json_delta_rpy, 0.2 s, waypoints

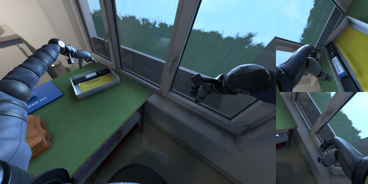R 460 -211 152, 0 0 -100, 100 0 0, 22, tips 15 28 124, 23 66 125, 6 66 126, -10 40 66, -22 39 59. L 719 460 112, 29 20 -94, -70 71 -6, 72, tips 15 12 123, 16 -106 124, 6 -44 74, -10 -40 67, -21 -39 62. Base. Camera 130 11 502, 68 10 -72, 14 -99 0

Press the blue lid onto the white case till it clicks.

{"right": {"position": {"x": 0.0, "y": -0.1, "z": 0.0}, "rotation": {"roll": 0.1, "pitch": 0.0, "yaw": 0.2}, "grip": 0.24, "thumb": {"thumb_x": -0.1, "thumb_y": -1.0, "thumb_z": 0.6}, "index": {"index_x": 0.8, "index_y": 0.7, "index_z": 0.5}, "middle": {"middle_x": 0.1, "middle_y": 0.3, "middle_z": 0.1}, "ring": {"ring_x": 0.0, "ring_y": -0.1, "ring_z": -0.1}, "little": {"little_x": 0.2, "little_y": 0.0, "little_z": 0.0}}, "left": {"position": {"x": -8.0, "y": 8.0, "z": -0.2}, "grip": 0.67, "thumb": {"thumb_x": 0.0, "thumb_y": -6.0, "thumb_z": 1.0}, "index": {"index_x": 0.0, "index_y": 3.7, "index_z": 0.9}, "middle": {"middle_x": 0.0, "middle_y": 0.0, "middle_z": -0.3}, "ring": {"ring_x": 0.0, "ring_y": 0.0, "ring_z": -1.1}, "little": {"little_x": 0.0, "little_y": 0.0, "little_z": -2.5}}}
